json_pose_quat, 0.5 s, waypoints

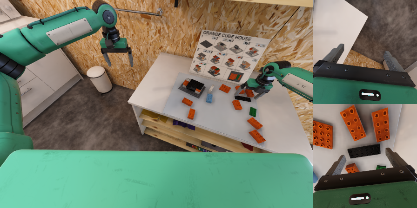R 566 -581 43, 0 0 -100, -23 -97 0, 110. L 620 198 235, 0 0 -100, 0 100 0, 110. Base. Camera 127 0 573, 57 1 -82, 1 -100 0
{"right": {"position": [0.566, -0.581, 0.043], "rotation": [0.002, 0.993, -0.118, 0.000], "gripper": 0.110}, "left": {"position": [0.620, 0.198, 0.235], "rotation": [0.001, 0.000, -1.000, 0.000], "gripper": 0.110}, "base": [0.000, 0.000, 0.000]}

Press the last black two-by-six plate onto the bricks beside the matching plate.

{"right": {"position": [0.565, -0.579, 0.026], "rotation": [0.001, 0.993, -0.118, 0.000]}}
